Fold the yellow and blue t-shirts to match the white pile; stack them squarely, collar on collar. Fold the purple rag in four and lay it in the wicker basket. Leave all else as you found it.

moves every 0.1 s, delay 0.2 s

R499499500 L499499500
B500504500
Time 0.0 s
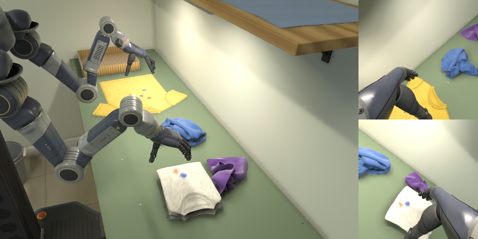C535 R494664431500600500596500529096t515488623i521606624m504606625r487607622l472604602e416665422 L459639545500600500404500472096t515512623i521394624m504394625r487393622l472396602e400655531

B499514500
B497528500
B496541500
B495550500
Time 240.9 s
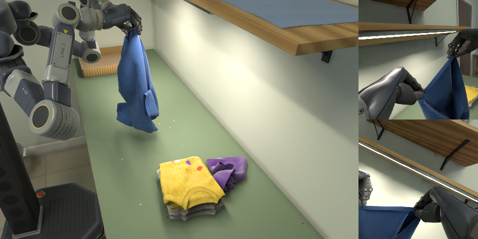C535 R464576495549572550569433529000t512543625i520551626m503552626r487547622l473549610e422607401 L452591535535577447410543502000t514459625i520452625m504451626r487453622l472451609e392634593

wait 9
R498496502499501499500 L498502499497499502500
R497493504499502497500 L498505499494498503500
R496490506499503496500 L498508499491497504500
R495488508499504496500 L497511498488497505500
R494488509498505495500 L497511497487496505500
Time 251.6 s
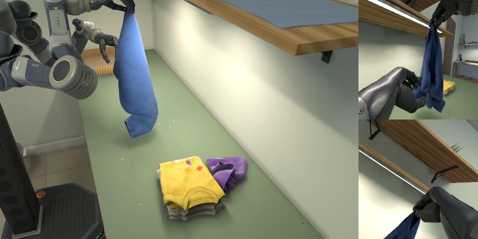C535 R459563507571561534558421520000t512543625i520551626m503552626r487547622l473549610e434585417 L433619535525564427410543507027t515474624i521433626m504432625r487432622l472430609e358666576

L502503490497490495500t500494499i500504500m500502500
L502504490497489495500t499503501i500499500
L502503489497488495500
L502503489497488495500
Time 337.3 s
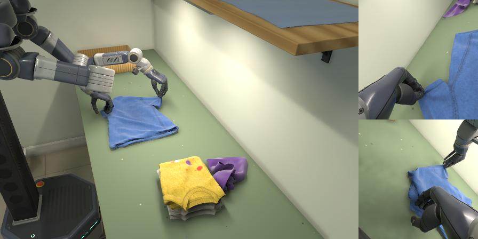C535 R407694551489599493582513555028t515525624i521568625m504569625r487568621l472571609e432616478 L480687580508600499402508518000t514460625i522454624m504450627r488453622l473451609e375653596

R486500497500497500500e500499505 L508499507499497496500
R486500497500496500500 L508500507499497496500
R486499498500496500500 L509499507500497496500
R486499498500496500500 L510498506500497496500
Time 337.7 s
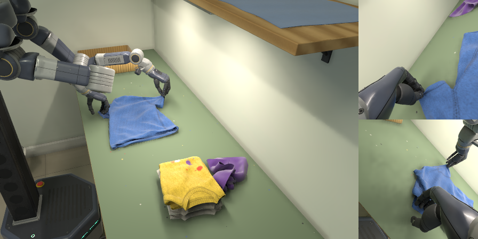C535 R401695550489599492579513560029t515525624i521568625m504569625r487568621l472571609e432616479 L484688583513599498402513514000t514460625i522454624m504450627r488453622l473451609e376653596

R486500497500496500500 L509499507500497496500
R487500497500496500500 L508499507500497495500
R487500498500497500500 L508499507500497495500
R487499498499497500500 L508500506500497496500
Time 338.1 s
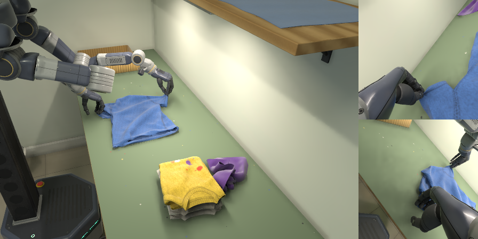C535 R395695549490599492575513564029t515525624i521568625m504569625r487568621l472571609e431617481 L489687587520598499402520509000t514460625i522454624m504450627r488453622l473451609e377652595

R489499498499497500500e500498505 L507500505500498497500
R492500499500498500500e500498504 L505499503500498498500
R495500499 L502499501
hold
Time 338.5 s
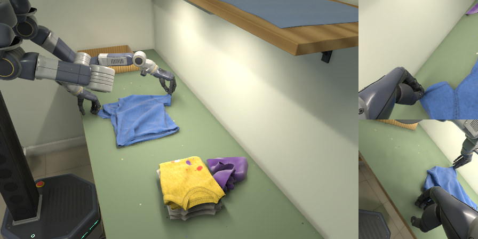C535 R391694548490599490573514567029t515525624i521568625m504569625r487568621l472571609e431617483 L493687589524597499403524505000t514460625i522454624m504450627r488453622l473451609e378651595

hold
hold
L499499500
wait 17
R501494499501496499500t500495500i500505500m500505500r500506500l500505500
R502489499502493499500t500494500i500506500m500506500l500506500
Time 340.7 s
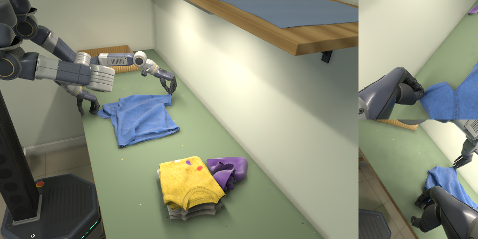C535 R390694548490599490573514567029t515525624i521568625m504569625r487568621l472571609e431618483 L493687589524597499403524505000t514460625i522454624m504450627r488453622l473451609e378651595

R503484498502490498500
R503482498503486497500m500502500
R505484498503485498500e506475483
R507487498503485499500e505473481
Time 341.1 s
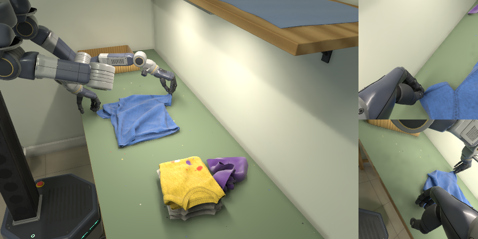C535 R392689548494599492564510576040t515520624i521574625m504574625r487574621l472576610e433611479 L493687589524597499403524505000t514460625i522454624m504450627r488453622l473451609e378651595

R508489498502485499500
R508490499502485499500
R509490499503485499500
R510492499503485499500
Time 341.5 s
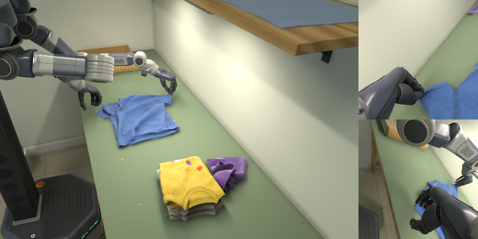C535 R395684547497600495544506590040t515519624i521574625m504575625r487574621l472576610e435600471 L493687589524597499403524505000t514460625i522454624m504450627r488453622l473451609e378651595

R510494499502485499500
R511495499502486500500
R509497500502489500500
R506499500501492499500
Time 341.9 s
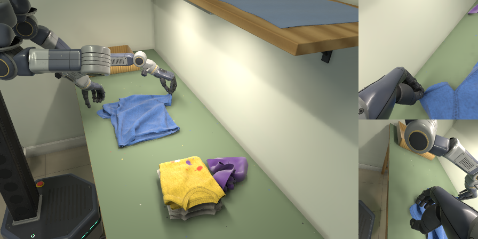C535 R400680547500600498522502598040t515519624i521574625m504575625r487574621l472576610e434590465 L493687589524597499403524505000t514460625i522454624m504450627r488453622l473451609e378651595

R504499499501496500500
R500499500
R499500500500500500500
hold
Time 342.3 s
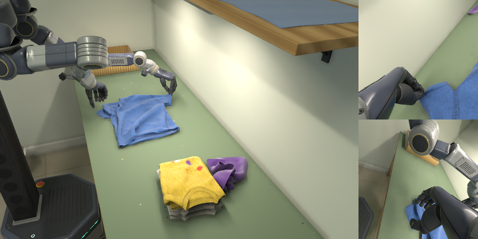C535 R403680547500600500512500599040t515519624i521574625m504575625r487574621l472576610e433586464 L493687589524597499403524505000t514460625i522454624m504450627r488453622l473451609e378651595

Rt500501500r500499500l500498500
R499501502500497500500t501506500i500498500m500499500
R500504504500494500500t500502500m500498500
R501508506500491500500t501505499i500497500e499489517
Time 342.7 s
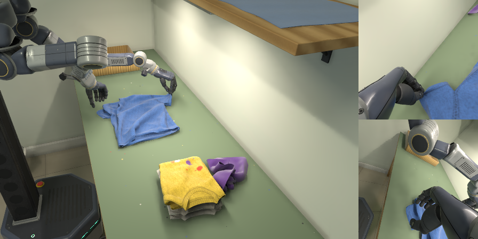C535 R403680547500600500511500599040t515520624i521574625m504575625r487574621l472576609e433585465 L493687589524597499403524505000t514460625i522454624m504450627r488453622l473451609e378651595

R500510508500488500500t500499500i500499500
R500510508500487500500
R500510507500487500500
R500510505500487499500
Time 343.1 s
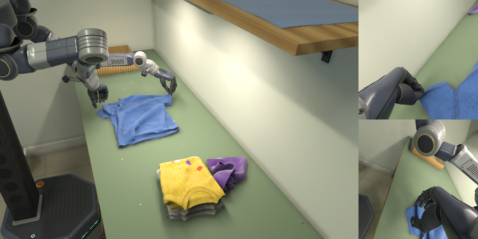C535 R403684550500600500496500600034t515523624i521572625m504573625r487573621l472575610e433581474 L493687589524597499403524505000t514460625i522454624m504450627r488453622l473451609e378651595

R500510504500488499500t500499500
R500511503500492500500
R500513502500495500500
R499513501500496500500
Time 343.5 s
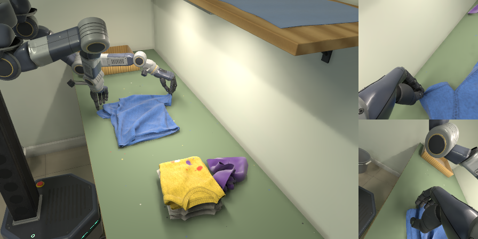C535 R404688553500600500477500597036t515522624i521572625m504573625r487573621l472575610e431578483 L493687589524597499403524505000t514460625i522454624m504450627r488453622l473451609e378651595

R500512501500497500500
R499510501500498500500
R499507500501499500500
R499504500
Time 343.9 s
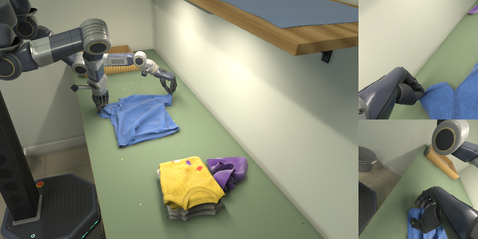C535 R404694554500600500472500596036t515521624i521572625m504573625r487573621l472575610e432582487 L493687589524597499403524505000t514460625i522454624m504450627r488453622l473451609e378651595

R500501499500500500500
hold
hold
Rt500504500i500496500m500496500r500496501l500497500
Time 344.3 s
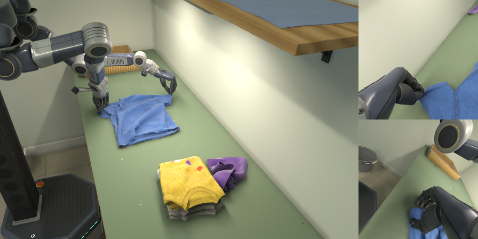C535 R404696554500600500471500596036t515522624i521572625m504573625r487573621l472575610e432583486 L493687589524597499403524505000t514460625i522454624m504450627r488453622l473451609e378651595

Ri500495500m500495500l500496500
Ri500495500m500495500r500495500l500495500
Rt500505500i500495500m500495500r500494500l500495500
Rt500505500i500495500m500495500r500494500l500495500
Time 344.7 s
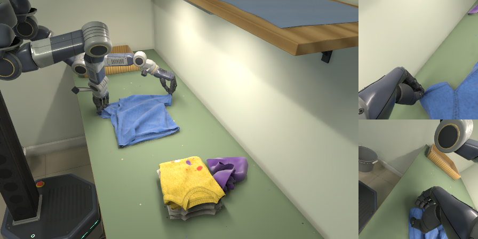C535 R404696554500600500471500596030t515523624i521568625m504569625r487571622l472571610e432583486 L493687589524597499403524505000t514460625i522454624m504450627r488453622l473451609e378651595

Ri500495500m500495500r500494500l500494500
Rt500506500i500495500m500495500r500494500l500494500
Rt500507500i500495500m500495500r500494500l501494500
Ri500495500m500495500r500494500l501494500
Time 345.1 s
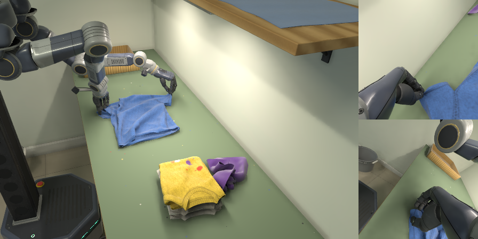C535 R404695554500600500471500596023t515525625i521562625m504563625r487564622l472565610e432583486 L493687589524597499403524505000t514460625i522454624m504450627r488453622l473451609e378651595

Rt500502499i500495500m500495500r500493499l500494500
Ri500495500m500495500r500493499l500494500
Rt500501499i500494500m500495500r501494500l500494500
Ri500494500m500495500r501495500l500494500
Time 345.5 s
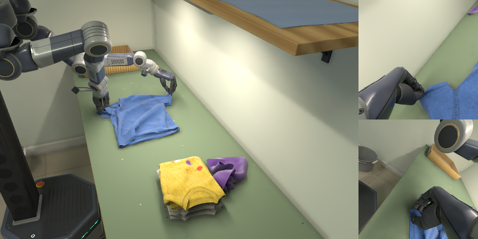C535 R404695554500600500471500596014t515527625i521556626m504557625r487557622l472557610e432583486 L493687589524597499403524505000t514460625i522454624m504450627r488453622l473451609e378651595

Ri500494499m500495500r500494500l500494499
Ri500494499m500495500r500494499
Rt500505499i500497499m500499499
Rt501510498i500497499m500499499
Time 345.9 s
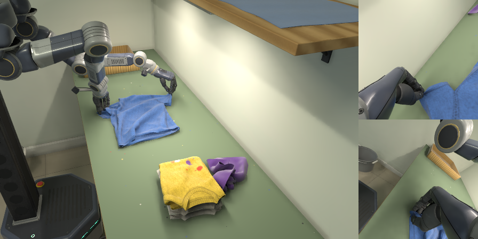C535 R404696554500600500471500596008t515527625i521549625m504551626r487550622l472550609e432583486 L493687589524597499403524505000t514460625i522454624m504450627r488453622l473451609e378651595

Rt501514497i499496498m500499498r500499500
R499500500t501512497i499495498
Rt501511498i499495498m500497499
hold
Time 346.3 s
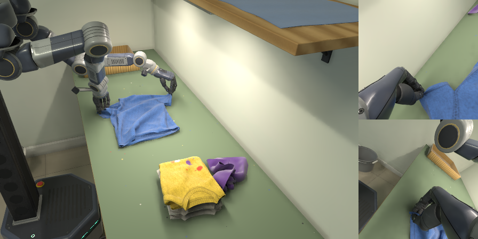C535 R404696554500600500471500596001t515532624i521547624m504549624r487547621l472549609e432583486 L493687589524597499403524505000t514460625i522454624m504450627r488453622l473451609e378651595

Rt501511497i499493497
R498498500t501514496i499491497m501496499
R497496500500501500500
R496493500500502500500
R496490499500503500500t501515495m500496498
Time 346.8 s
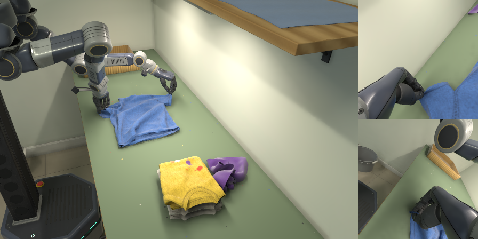C535 R404695554500600500471500596000t515533624i521548625m504548625r487547622l472549609e432582486 L493687589524597499403524505000t514460625i522454624m504450627r488453622l473451609e378651595

R495489499500503500500
R495490499500503500500m500496498
R496492499500502500500
R498494500500502500500
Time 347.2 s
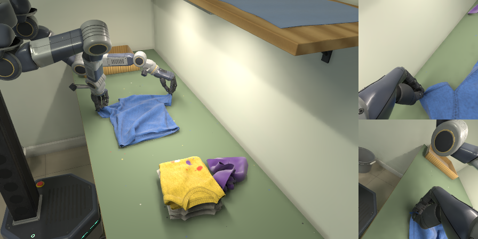C535 R402691554500600500475500597000t515534624i521547624m504547625r487547622l472549609e432580484 L493687589524597499403524505000t514460625i522454624m504450627r488453622l473451609e378651595

R498497500
hold
hold
hold
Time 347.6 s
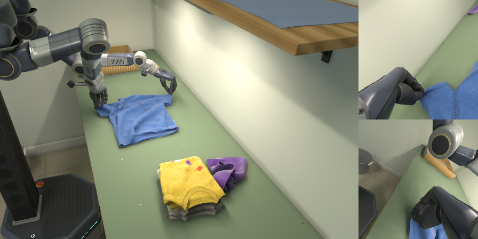C535 R402689554500600500477500597000t515534624i521547624m504547625r487547622l472549609e432579483 L493687589524597499403524505000t514460625i522454624m504450627r488453622l473451609e378651595

R497497499 L500496499499500499500
R495493499500502500500 L500493499
R494488499500503500500 L501490500500499498500
R493485499500503500500 L502488500
R493485499500503499500 L503487499500499498500
R492485499500503499500 L503486499500499497500
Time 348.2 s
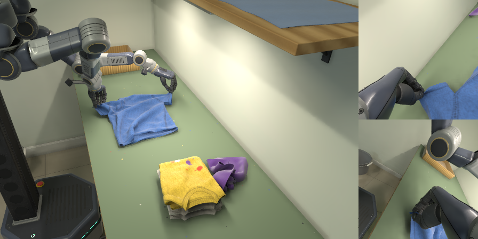C535 R400685554500600500480500598000t515534624i521547624m504547625r487547622l472549609e431577481 L494684589526597499404526504000t514460625i522454624m504450627r488453622l473451609e378651595

R492485498500504500500 L503486499500499497500e503495503
R492485498500504501500 L504486500500499498500
R493485498501503500500 L504486500500498497500
R493486497501503500500 L504487499500498496500
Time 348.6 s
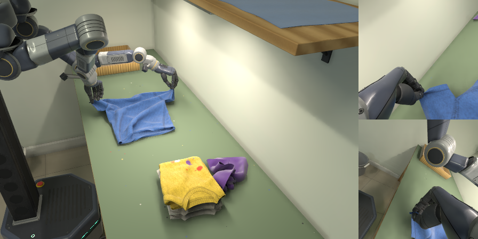C535 R397679553500600500486500599000t515534624i521547624m504547625r487547622l472549609e431574478 L496678589530596499405530502000t514460625i522454624m504450627r488453622l473451609e379649596

R493486497501503500500 L505486499500499496500
R493485498501503500500 L506484500500499496500
R493485498501503500500 L506484500500499495500
R493486497502502500500 L506485500500499495500
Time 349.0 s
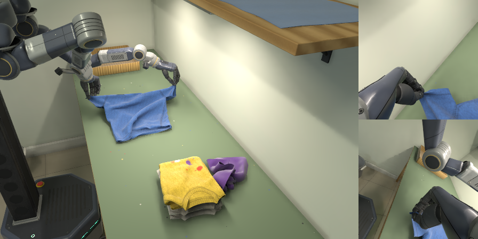C535 R395672552500600501491499600000t515534624i521547624m504547625r487547622l472549609e430571474 L499672589535594500406535500000t514460625i522454624m504450627r488453622l473451609e380648596

R494489498502502500500 L504488500500499497500
R496492498e497494499 L503491500500499498500
R497496499500501500500
L500498500
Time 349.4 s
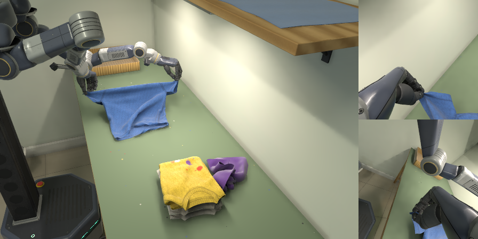C535 R392667552500600504494496600000t515534624i521547624m504547625r487547622l472549609e429569472 L502667589540592500408540499000t514460625i522454624m504450627r488453622l473451609e381647595

hold
hold
hold
hold
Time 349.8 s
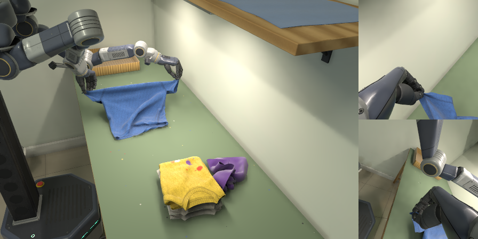C535 R392666552500600504495496600000t515534624i521547624m504547625r487547622l472549609e429569472 L502666589540592500408540498000t514460625i522454624m504450627r488453622l473451609e382647595

hold
hold
hold
hold
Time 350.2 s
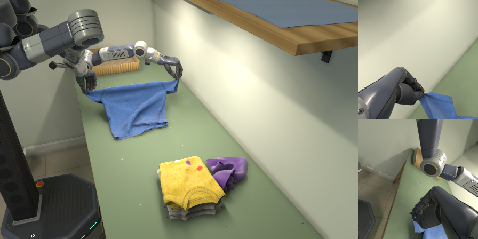C535 R392666552500600504495496600000t515534624i521547624m504547625r487547622l472549609e429569472 L502666589540592500408540498000t514460625i522454624m504450627r488453622l473451609e382647595

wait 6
Rt502516495i499492496m501496498 Lt503481493
Rt502517495i499491496e503508494 Lt503480492
Re506518488 Li498508496
Re507523485
Rt501516494m500495497e507527485
Re506530485
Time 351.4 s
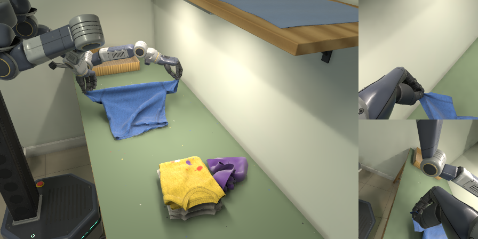C535 R392666552500600503495497600000t515535624i521548625m505548626r487547622l472549609e431576468 L502666589540592500408540498000t513460625i521454624m504450627r488453622l473451609e382648595

Re505531484
Re503533485
Re501536486
Re499539486
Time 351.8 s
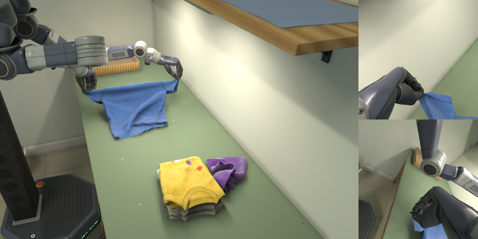C535 R392666552500600504495496600000t515535624i521548625m505548625r487547622l472549609e433590461 L502666589540592500408540498000t513460625i520452625m504449628r488453622l473451609e382647595

Re497539487
Re494541489
Re491542492
Re489541493
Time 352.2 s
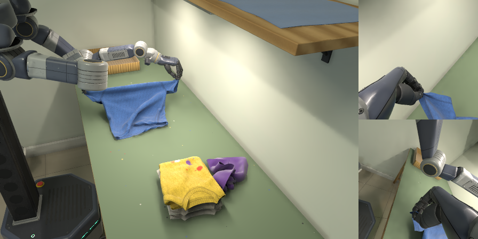C535 R392666552500600504495496600000t515535624i521548625m504548625r487547622l472549609e432608455 L502666589540592500408540498000t513460625i520452625m504449628r488453622l473451609e382647595

Re487540495
R499497499500500500500e487533496 L499497499
R499493498501500500500e493515495 L499492498501500499500
R500487496502500501500e498500493 L500486496501500498500
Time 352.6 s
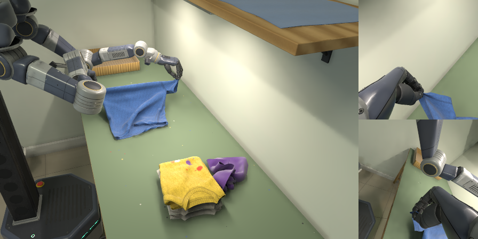C535 R392666552500600504495496600000t515535624i521548625m504548625r487547622l472549609e426625453 L502666589540592500408540498000t513460625i520452625m504449628r488453622l473451609e382647595

R500481494503500501500e500493489 L501481494
R501477493504500501500e499492487 L501476492500501498500
R501476492504500501500 L501475491
R501477492504500502500 L501476491500501498500
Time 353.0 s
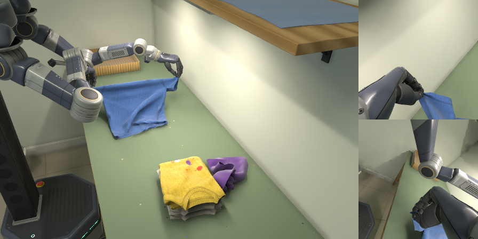C535 R393659550499600507495492600000t515535624i521548625m504548625r487547622l472549609e426624449 L503659587542591501409542499000t513460625i520452625m504449628r488453622l473451609e383646595

R501477491504499502500 L502476491500501498500
R502477491504500501500 L502477491500501499500
R502477490504500501500 L502476491500501498500
R502478490504500502500 L501477490500501498500
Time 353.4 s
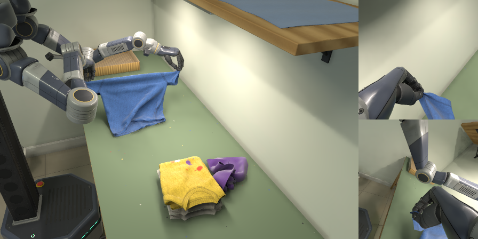C535 R394649546496599514494486599000t515536624i521548625m504548625r487547622l472549609e424621442 L504649583544590500410544500000t513460624i520452625m504449628r488453622l473451609e386643594

R502478490504500502500e493495484 L502477489500501498500
R502479489504499502500e492494483 L502478489
R502479488504499502500e490499483 L502478489500501498500
R503479487505499501500 L503478487
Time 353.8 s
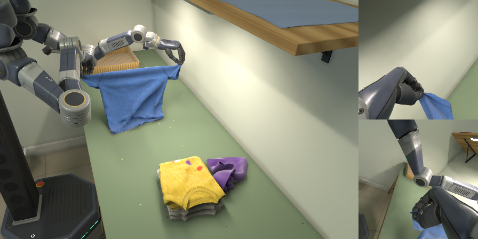C535 R395639542494598521495479598000t515536624i521548625m504548625r487547622l472549609e420619434 L505639579547588500412547502000t513459624i520452625m504449628r488453622l473451609e390639593

R503480486505499501500 L503479487500501498500
R503480485504499502500 L503480486500501498500
R504480485504498502500 L503479486500501498500
R504481485505498502500 L503479486500500498500
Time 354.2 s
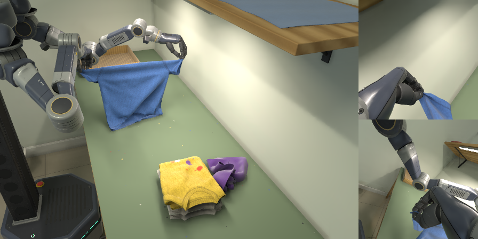C535 R397630536491596528494472596000t515536624i521548625m504548625r487547622l472549609e414621427 L507630573549587499413549503000t513459624i520452625m504449628r488453622l473451609e393635591

R504481485505499502500 L503480486499500498500
R504480485504499502500e489503490 L503480486500501498500
R503480486504499501500e491501492 L502479487500501498500
R502480488504499501500e494502496 L502478488500501498500
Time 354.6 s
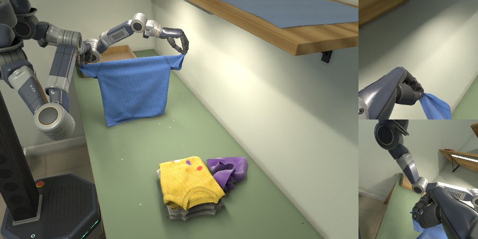C535 R399621529488593535492464593000t515536624i521548625m504548625r487547622l472549609e408624422 L509621566551586498414551503000t513459624i520452625m504449628r488453622l473451609e396629588

R502479490505498502500e496503497 L502478489500501498500
R503478490505498502500 L502478489500500498500t504481493
R502478491505498502500 L502478490500500497500
R501478492505498502500 L501477491
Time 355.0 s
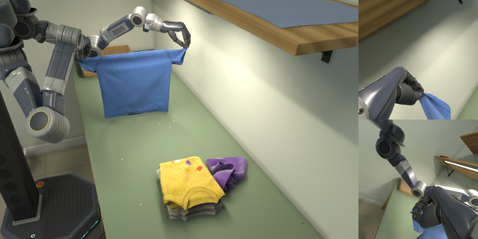C535 R401611524485590541491457590000t515536624i521548625m504548625r487547622l472549609e406625420 L511611560553585497416553505000t513459624i520452625m504449628r488453622l473451609e400624585

R501478492505498502500 L501476491499500498500
R501479493505498502500 L501478492499500498500e505484497
R500483495504498502500 L500483494500500498500
R499489498502499501500 L500489497
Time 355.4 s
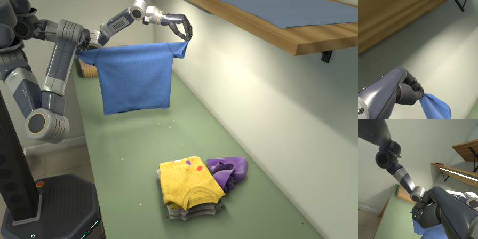C535 R402601520482586548490450586000t515536624i521548625m504548625r487547622l472549609e406626420 L512601556556583497417556504000t513459625i520452625m504449628r488453622l473451609e402617583

R499495500 L499494499500500499500
hold
hold
hold
